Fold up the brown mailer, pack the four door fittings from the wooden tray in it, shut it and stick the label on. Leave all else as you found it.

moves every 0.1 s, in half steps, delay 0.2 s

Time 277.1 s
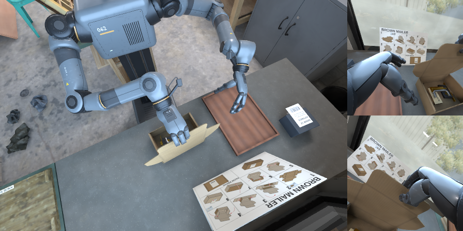C567 R498647290514595472542469415008t517533623i524558625m506557625r486559621e396642329 L547664335439571463448500585096t517513622i529394623m506393625r482393621e544647461

Rt500506500r500495500
Rt500502499i500499499m500499499r501494500
Rt501512496i500494497m500497498r501493500
Rt503521491i499489494m500494496r500497499
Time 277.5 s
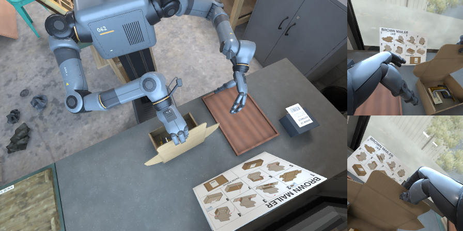C567 R498647290514595472542469415001t516536624i524553626m506553626r487554621e396642329 L547664335439571463448500585096t517513622i529394623m506393625r482393621e544647461

Rt504527488i499487493m500493496r500495498
Rt504525489i499487494r500494497
R500498500t504525489m500492496r500494497
R500496500
Ri499486494
R500494500
hold
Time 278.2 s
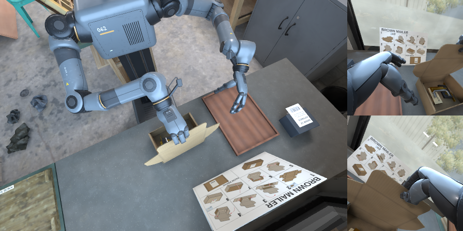C567 R498647290513595472543469415000t516538623i524552624m506552624r487553622e396642329 L547664335439571463448500585096t517513622i529394623m506393625r482393621e544647461

R498494500
R495496507491500494500
R491498516475500487500
R486506530463500481500
